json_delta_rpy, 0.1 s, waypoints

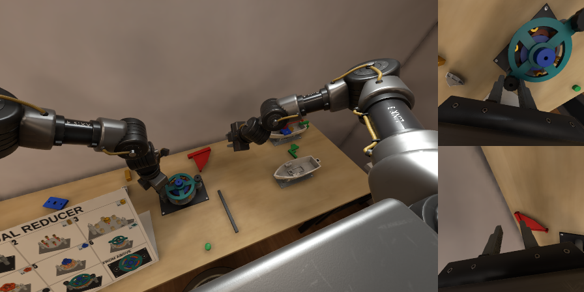R 601 -257 154, 62 16 -77, -78 16 -60, 37. L 495 72 110, 0 0 -100, -85 -53 0, 28. Base. Camera 124 -27 712, 62 -23 -75, -35 -94 0

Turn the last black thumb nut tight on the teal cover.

{"right": {"position": {"x": -0.1, "y": 0.1, "z": -0.2}}, "left": {"position": {"x": 0.1, "y": -0.3, "z": 0.9}, "rotation": {"roll": 0.0, "pitch": 0.1, "yaw": -54.4}, "grip": 0.00}}
